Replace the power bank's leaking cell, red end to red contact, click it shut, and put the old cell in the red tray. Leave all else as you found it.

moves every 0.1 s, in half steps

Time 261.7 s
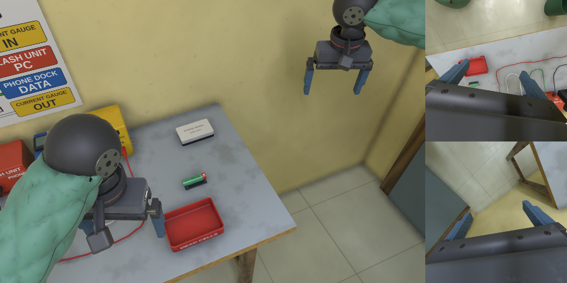C549 R567636407500600500400500503110e679597349 L458631314500600500400500503110e406631213

R503496497 L501496499
R489502497490508501500 L506502514500506500500
R469512500477518503500 L512512541500514500495e500494542
R452522503466526505500 L517522571500524500500e500490568
R446526503462530507497 L519528591500530500492
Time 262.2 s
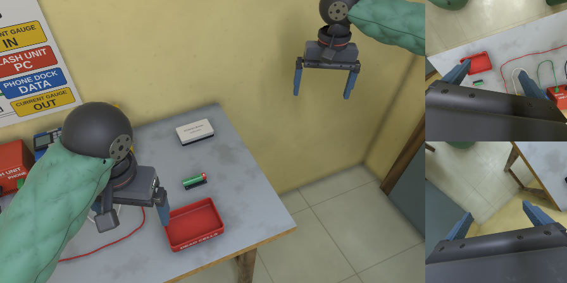C549 R560640407497598482402500517110e670602351 L460635324500600499401500516102e405630221

R448522501462530510500 L525530596500532500500
R446518497462532513500e424548511 L528528596501534501497
R446518500463532514500 L528528596503534500500e511454579
R443518500465530515500 L525530596503534500497
R442520504465530518500 L522532599503534500500
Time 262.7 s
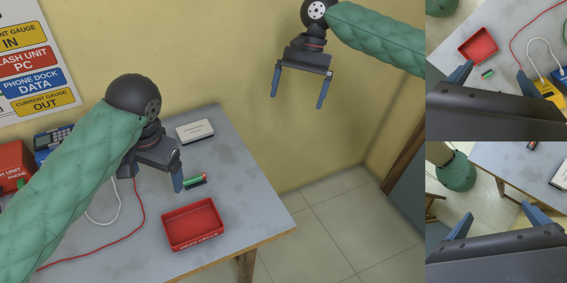C549 R545646408477586454410500544107e655614353 L465644350500600499411500545096e407620241

R441520505465532521500 L523532601501534501497e522416576
R442518507466532522500 L523530601501532501500e529404581
R442516504469530522497 L523528612503538500497e539392594
R442512504472530525500 L526532632501544501500e549386612
R442518510472532528500 L525534625501542501497e555408612
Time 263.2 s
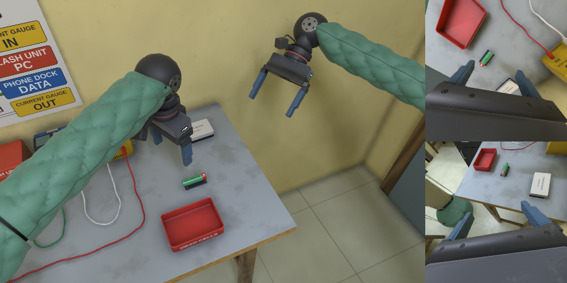C549 R529651410447562442426500567104e647630352 L471652377500600499428501569087e413602261

R442518512472532531500 L525536608503536500500e553434599
R439514510474532531500 L522532599503534500497e557440595
R439512510476532532500 L525530599503534500500e566444604
R445512512477532534497 L525530596503532500500e572450604
R443514514480532537500 L524528589501530499500e570464597
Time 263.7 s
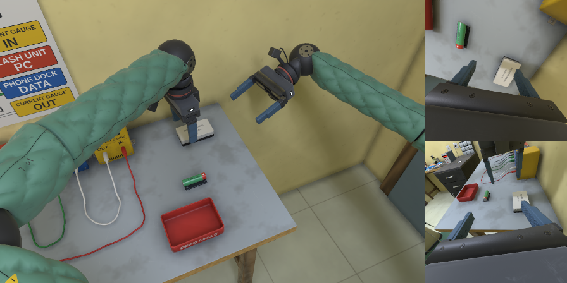C549 R513655414419530450448501585104e645649350 L475661403500600499452500588084e427585284

R442514515481532538500 L519522574501526499500e566470584
R445512515484530535497 L514514545503516500500e548482560
R448510512487530535500 L508502520503508500497
R466506508491522525500 L503498500500502500497
R484504501496512513500 L501498496500500500497
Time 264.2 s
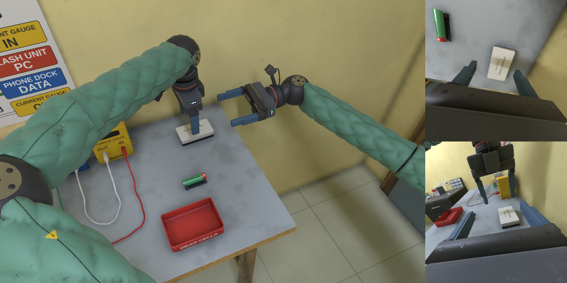C549 R501659418405501468468501595100e642669345 L477664412500600499461501592081e436580294

hold
R503496497 L504496499
hold
hold
hold
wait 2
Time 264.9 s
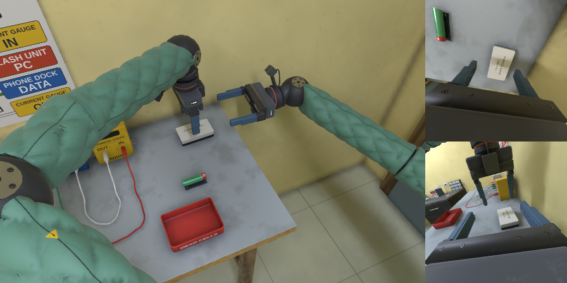C549 R501659418405500469469500595100e642670344 L477664412500600500461500592081e436580294

R503492494 L503492494
hold
hold
hold
R499512501 L506518509500500500497
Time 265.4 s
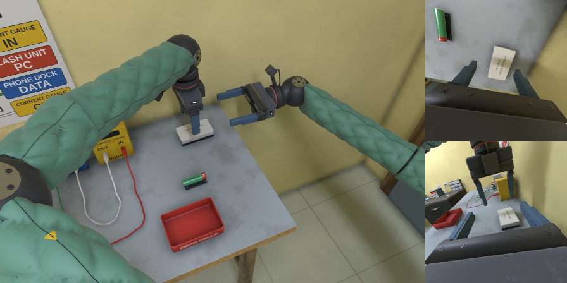C549 R501659418405500469469500595100e642670344 L478664412500600500461500592081e436579294

R494524506 L510538518
R496520504 L510552521
R500504500 L508550517501502501497e529512544
R504496499501500501500 L507540507e531498537
L507526501e525498528
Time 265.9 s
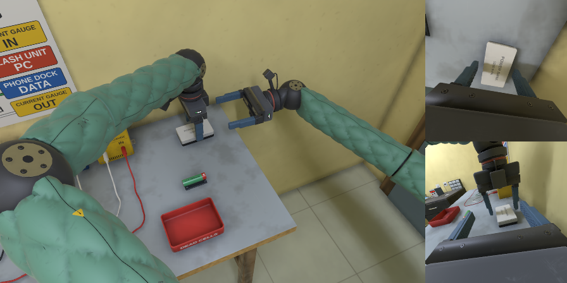C549 R500663419405500469469500595100e639671344 L479677416500600500462500592075e441580301

L501512499
hold
hold
L503496497500500500460
R503494497 L503496497500500500460
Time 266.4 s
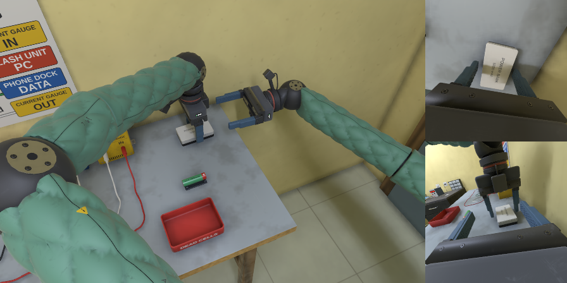C549 R500663419405500469469500595100e639671343 L479678416500600500462500592069e441580302

L503496497500500500460
L500496497500500500460
L500496497500500500490
L500496497500498500490
L501496499500498500490
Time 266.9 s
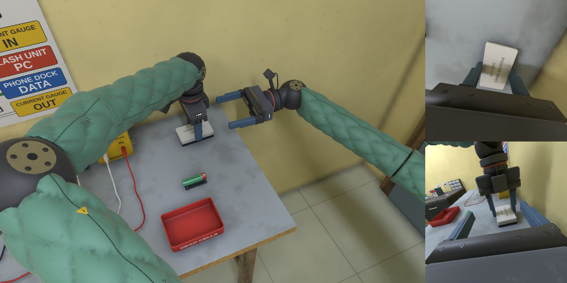C549 R500663419405500469469500595100e639671343 L479678416500600500461500592057e441580302

L501496499500500500500
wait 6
R504496499
hold
hold
hold
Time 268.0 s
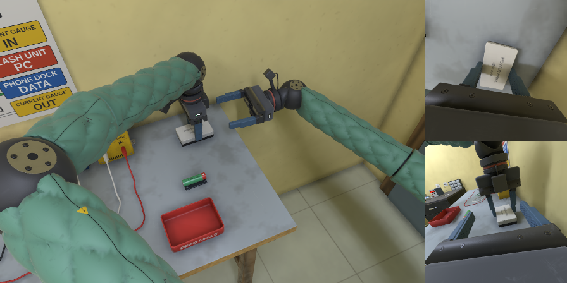C549 R500663419405500469469500595100e639671344 L479678416500600500461500592057e441580302

L506474494500504500500
L514450492500508500500
R501494496 L528428489500510500500
R500494494 L538422487500510500500
R482502490 L541432493
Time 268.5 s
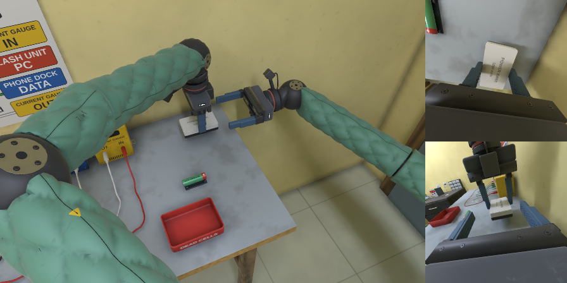C549 R500663419405500469469500595100e639671344 L484667415500600500467500595057e442575299

R462510484500500500487e446490494 L533454499
R445512481 L518476502
R441508480500500500475
R445504478
R456498481
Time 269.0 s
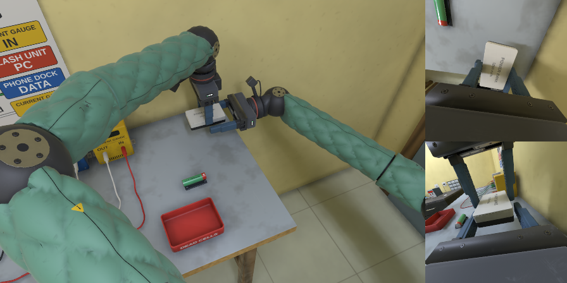C549 R487666415405500468468500595075e628670341 L488661415500600500468500595057e444573300

R477494489
R493494493
hold
hold
R503496497500500500460
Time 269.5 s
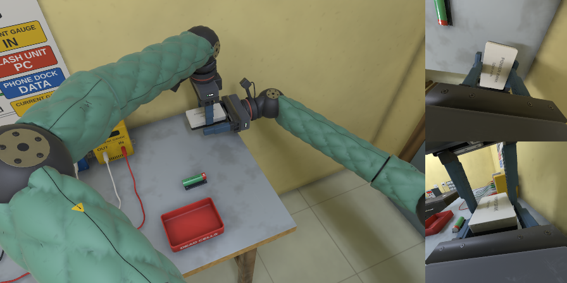C549 R483666413405500469469500595075e626670341 L488661415500600500468500595057e444572300

R503496497500500500460
R503496497500500500460
R503496497500500500460
R503494497500500500490
R503494497500500500490
R503496497500500500490
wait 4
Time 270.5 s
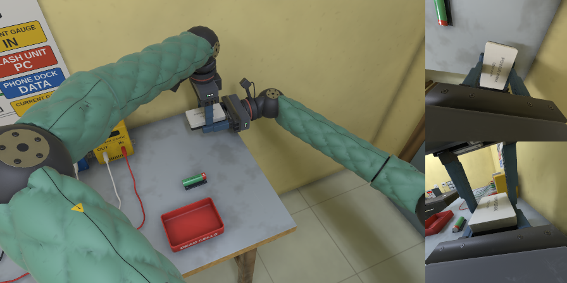C549 R483666413405500468468500595058e626670341 L488661415500600500468500595057e444572300

L500484497
L500472497
L501462499
L499464496
L475464489
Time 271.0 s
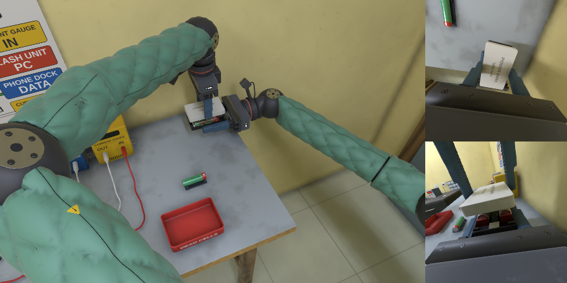C549 R484666413405500468468501595058e626670341 L487655415500600500468500595057e444571298

L445468478
R500494497 L414478470
L401494465
L400524467
L418552471
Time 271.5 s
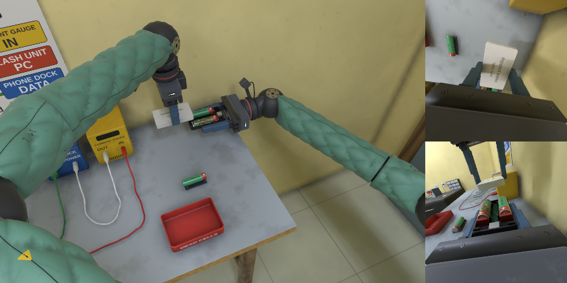C549 R483666413405500469469500595058e626670341 L465655407500600500468500595057e433575287

L448582481
L476598490
L496592496
L501574496
L503548497
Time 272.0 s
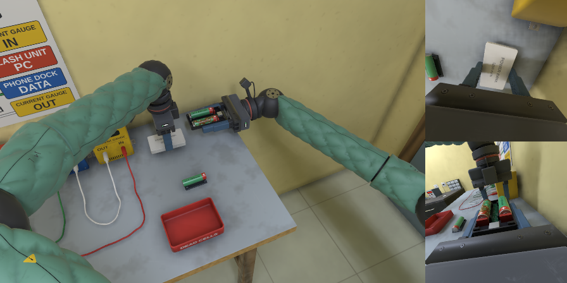C549 R483666414405500468468501595058e626670341 L460678405500600499468501595057e430583287

L501530496500502500513
L501512496
L501502499
hold
hold
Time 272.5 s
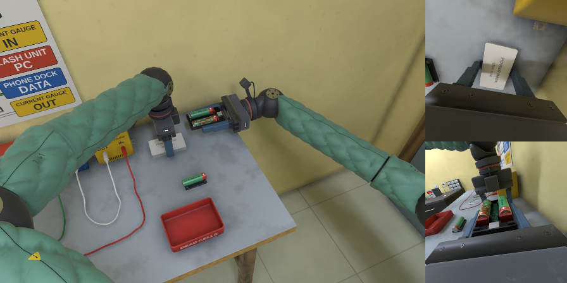C549 R483666413405500468468501595058e626670341 L460681405500600499469501595070e430585288

hold
L503468497
L507438499501498501486
L517408500
L530398502500500500472
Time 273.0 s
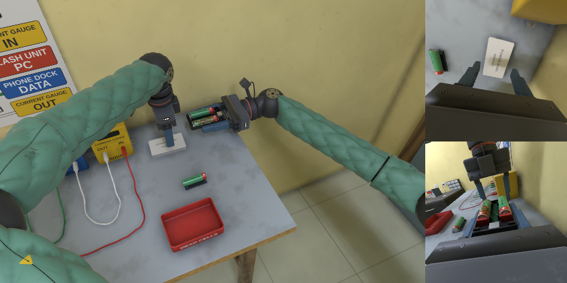C549 R483666413405500468468500595058e626670341 L462668406500600500468500595056e430581286

L549400505
L569420507500500500485e532474533
L589452513
L600480513500500500495
L590498512
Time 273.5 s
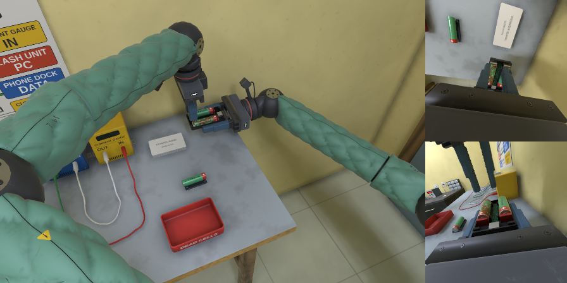C549 R483666414405500468468501595058e626670341 L482655409500600500468500595025e438572291

L566502507
L535500502
hold
hold
hold
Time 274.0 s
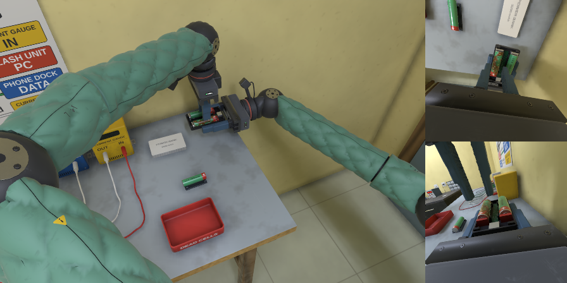C549 R483666413405500468468500595058e626670341 L488656410500600500468500595025e441570295

hold
hold
L503496500
hold
hold
hold
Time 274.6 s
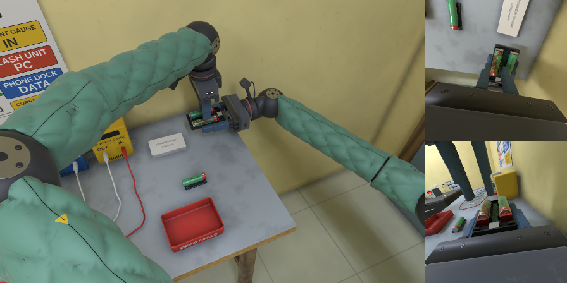C549 R483666413405500469469501595058e626670341 L488656411500600500468500595025e441570295

L503506497
L503516497
L503520497
L500516497
L500512497
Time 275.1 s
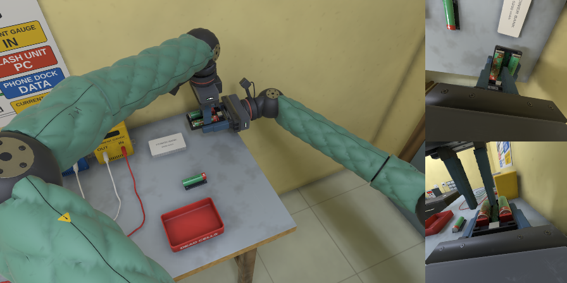C549 R483666413405500468468501595058e626670341 L488660411500600500468500595025e441572296

L503510497
L503506497
hold
hold
L501496499500500500487
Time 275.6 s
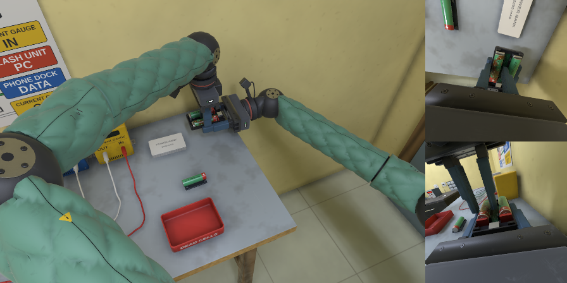C549 R483666413405500468468501595058e626670341 L488662411500600500468500595025e441572297

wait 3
L503496497500500500494
hold
hold
L500480497
L500464494
L500448480
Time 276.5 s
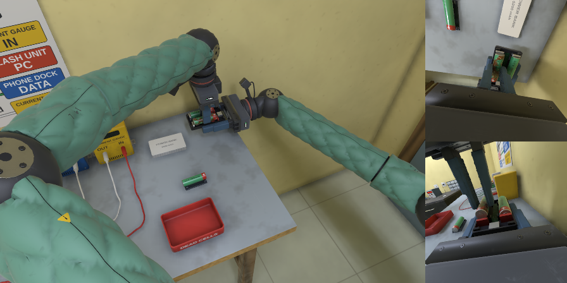C549 R483666413405500468468501595058e626670341 L488659410500600500468500595017e441571296

L497448460
L493464428
L488490400
L485508385
L485514383e440544428
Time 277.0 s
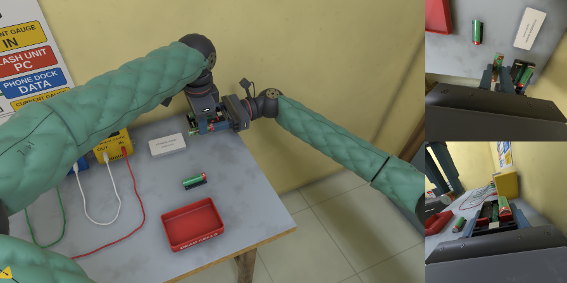C549 R483666413405500468468500595058e626670341 L486653391500600501468499595017e430572279

L488522385
L489526387
L488528385
L485526385
L487528384e448602419
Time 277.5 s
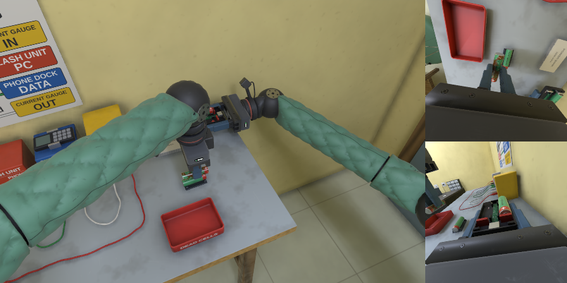C549 R483666413405500468468501595058e625670341 L483660362500600501468500595017e415589256

L486526390e455618423
L489524407
L493516428
L499508459
hold
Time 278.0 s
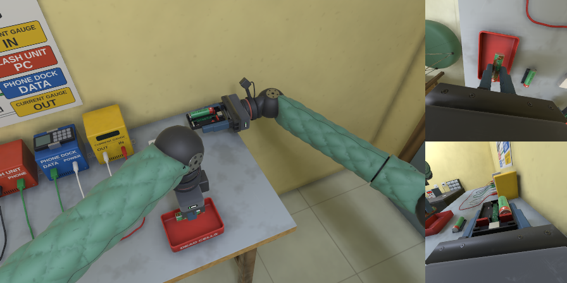C549 R483666413405500469469501595058e626670341 L481666342500600500468500595017e407616240

hold
hold
hold
L500496497
L499496496
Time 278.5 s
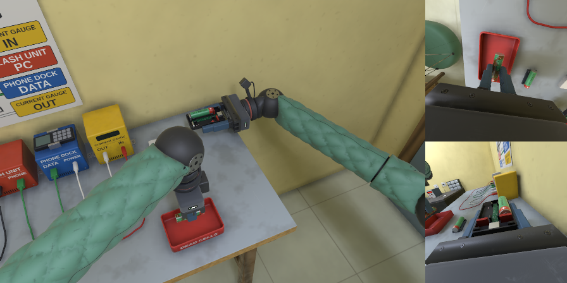C549 R483666413405500468468501595058e625670341 L481666341500600500468500595017e407616240

L499496496
hold
hold
L500518497
L500538497
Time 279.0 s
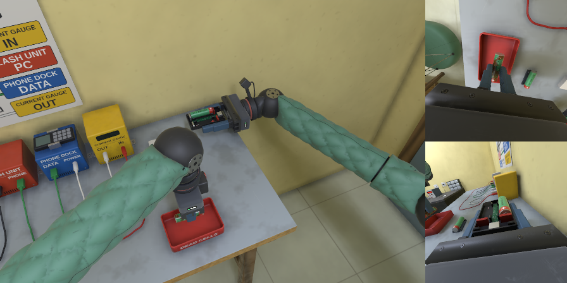C549 R483666413405500468468501595058e625670341 L480668341500600500468500595017e407617239

L501548496
L503542497
L503530497
L503522497500500500510
L500510497501500501509
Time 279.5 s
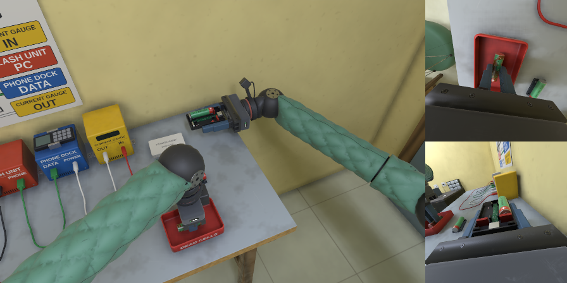C549 R483666413405500469469501595058e625670341 L480678341500600499468501595017e407619239

hold
hold
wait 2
L503496497
hold
L504496499
